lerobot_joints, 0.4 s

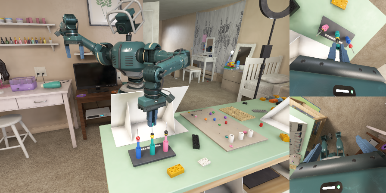R joints 138 43 -107 106 -53 97 -120, 377 -177 404, 0 0 -100, 0 -100 0, 110. L joints 96 54 -102 64 96 -84 -109, 548 436 173, 0 0 -100, 88 -47 0, 12. Torso joints 396. Base. Camera 1072 675 504, -83 -43 -35, -46 89 -1
{"right_j1.pos": 137.7, "right_j2.pos": 43.1, "right_j3.pos": -107.2, "right_j4.pos": 106.4, "right_j5.pos": -52.9, "right_j6.pos": 96.8, "right_j7.pos": -119.8, "right_grip.pos": 100, "left_j1.pos": 95.6, "left_j2.pos": 53.7, "left_j3.pos": -102.1, "left_j4.pos": 64.0, "left_j5.pos": 96.4, "left_j6.pos": -84.4, "left_j7.pos": -108.6, "left_grip.pos": 11, "t1.pos": 396.0, "forward.pos": 0.0, "left.pos": 0.0, "turn_left.pos": 0.0}

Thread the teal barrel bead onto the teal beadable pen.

{"right_j1.pos": 137.7, "right_j2.pos": 43.1, "right_j3.pos": -107.2, "right_j4.pos": 106.4, "right_j5.pos": -52.9, "right_j6.pos": 96.8, "right_j7.pos": -119.8, "right_grip.pos": 100, "left_j1.pos": 93.1, "left_j2.pos": 53.8, "left_j3.pos": -102.0, "left_j4.pos": 63.7, "left_j5.pos": 96.0, "left_j6.pos": -82.0, "left_j7.pos": -108.9, "left_grip.pos": 0, "t1.pos": 396.0, "forward.pos": 0.0, "left.pos": 0.0, "turn_left.pos": 0.0}
